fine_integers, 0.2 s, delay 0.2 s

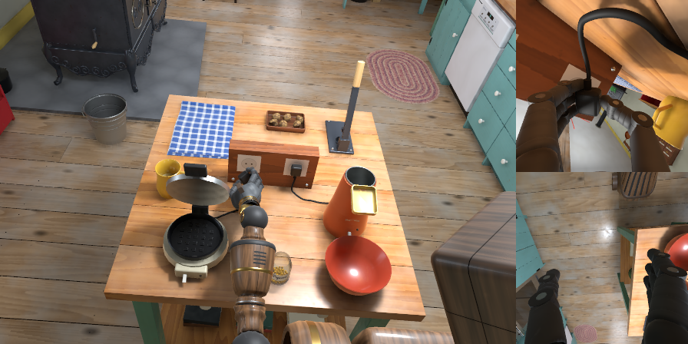R 435 -370 319, 0 0 -100, 0 100 0, 126, tips 0 -75 145, 23 74 147, 0 74 147, -23 74 147. L 792 353 89, 91 20 -35, -35 84 -42, 31, tips 0 5 142, 23 -33 146, 0 -43 147, -23 -42 147. Camera -121 341 1054, 71 -3 -71, 4 -100 8
43541,-36970,31917,11,-31413,0,12610,0,-7530,14509,2303,7362,14674,0,7362,14675,-2303,7362,14674,79195,35283,8865,-6489,18234,-1644,3054,0,497,14208,2303,-3266,14643,0,-4327,14677,-2303,-4172,14680

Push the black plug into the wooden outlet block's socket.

43551,-36992,31906,10,-31416,-4,12610,0,-7528,14510,2303,7361,14675,0,7360,14675,-2303,7361,14675,79976,34348,9309,-3183,17610,-1208,1539,0,-1703,12808,2303,-1949,14411,0,-2909,14568,-2303,-2753,14489
